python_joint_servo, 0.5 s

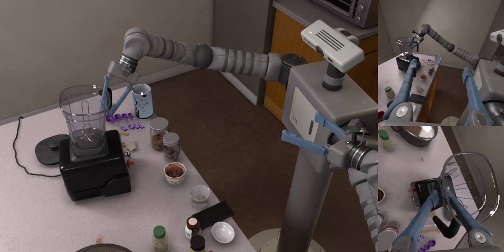R joints 96 23 -57 57 -135 98 -87, 781 -154 345, 56 35 -75, 82 -14 55, 15. L joints 22 66 46 135 -66 81 -27, 270 238 468, 37 -92 -12, -93 -37 -7, 124. Camera 786 959 1221, -19 -72 -67, -96 27 -2
right.servo_j([1.683, 0.405, -0.989, 0.995, -2.359, 1.710, -1.524])
right.gripper.move(0.015)
left.servo_j([0.389, 1.160, 0.805, 2.349, -1.151, 1.420, -0.466])
left.gripper.move(0.124)

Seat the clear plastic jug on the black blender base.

right.servo_j([1.706, 0.388, -0.993, 0.949, -2.352, 1.709, -1.550])
right.gripper.move(0.097)
